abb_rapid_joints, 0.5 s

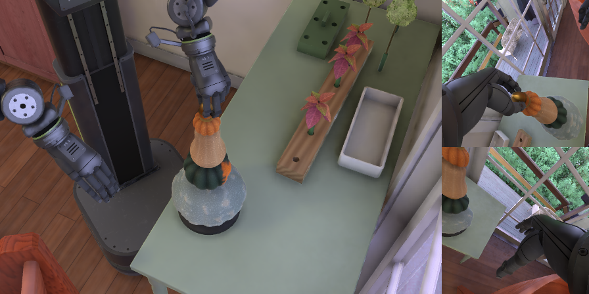R joints 97 70 -123 135 -142 47 -116, 415 -201 374, 0 1 -100, 92 39 0, 81, tips 13 -10 103, 18 89 104, 3 89 105, -11 91 102, -24 88 86. L joints 119 22 -132 133 48 -60 118, 419 53 420, -1 0 -100, -99 14 1, 20, tips 13 -23 104, 20 -54 105, 5 -56 106, -8 -33 51, -17 -34 46. Torso joints 919. Base. Camera 961 -279 1179, -48 33 -82, 56 83 0
T_ROB_R: MoveAbsJ [97.4,69.9,-123.2,135.1,-142.3,47.2,-116.1], vmax, fine, tool0;
T_ROB_R: g_MoveTo 80.6;
T_ROB_R: Set_thumb [12.6,-10.4,103.2];
T_ROB_R: Set_index [18.0,89.4,104.1];
T_ROB_R: Set_middle [3.0,89.5,105.4];
T_ROB_R: Set_ring [-10.9,90.6,102.2];
T_ROB_R: Set_little [-23.9,87.7,85.9];
T_ROB_L: MoveAbsJ [118.9,22.5,-132.3,133.3,47.8,-60.3,117.7], vmax, fine, tool0;
T_ROB_L: g_MoveTo 20.0;
T_ROB_L: Set_thumb [13.0,-22.8,104.4];
T_ROB_L: Set_index [19.9,-54.5,105.2];
T_ROB_L: Set_middle [5.0,-56.4,105.7];
T_ROB_L: Set_ring [-7.8,-33.5,51.4];
T_ROB_L: Set_little [-17.2,-33.6,46.3];
Set_torso [919.0];
Set_base [0.0,0.0,0.0];

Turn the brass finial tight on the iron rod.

T_ROB_R: MoveAbsJ [97.6,70.0,-123.2,135.4,-142.2,47.4,-116.2], vmax, fine, tool0;
T_ROB_R: Set_thumb [12.6,-10.7,103.5];
T_ROB_R: Set_index [17.9,89.6,104.4];
T_ROB_R: Set_middle [3.0,89.7,105.4];
T_ROB_R: Set_ring [-10.9,90.5,102.2];
T_ROB_R: Set_little [-23.1,87.5,85.5];
T_ROB_L: MoveAbsJ [116.9,37.8,-133.9,126.3,64.5,-23.4,40.7], vmax, fine, tool0;
T_ROB_L: g_MoveTo 5.3;
T_ROB_L: Set_thumb [14.6,-41.0,98.2];
T_ROB_L: Set_index [18.9,-47.7,102.9];
T_ROB_L: Set_middle [4.9,-45.1,101.5];
T_ROB_L: Set_ring [-8.3,-33.9,48.3];
T_ROB_L: Set_little [-17.3,-33.5,44.1];
Set_base [-0.1,0.1,0.0];
